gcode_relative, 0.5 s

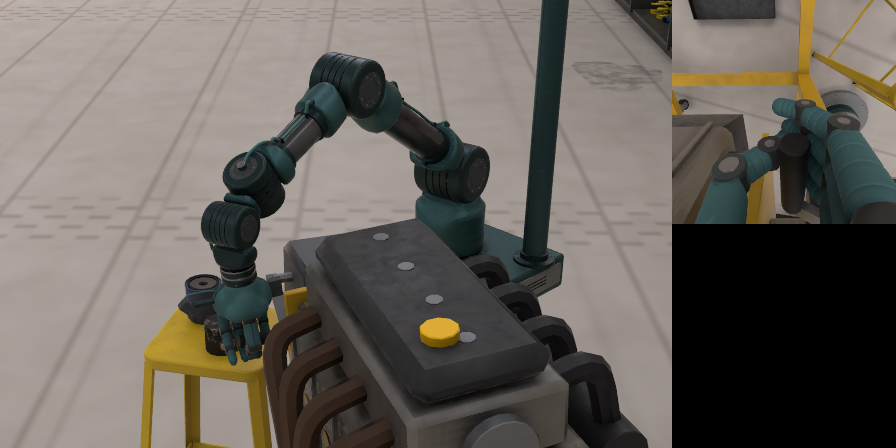R 676 121 856, -9 5 -99, -41 -91 -1, 0, tips 0 1 140, 35 -2 143, 12 5 147, -12 6 147, -35 6 146. Camera 1616 1356 1803, -62 -67 -41, -73 68 0

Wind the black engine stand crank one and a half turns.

G91 G1 X-9.7 Y-20.6 Z114.5
M100 (thumb) 0.0 13.7 -10.7
M100 (index) 0.0 -5.0 -3.5
M100 (middle) 0.0 -6.8 -3.7
M100 (ring) 0.0 -5.9 -3.0
M100 (little) 0.0 -6.3 -3.5
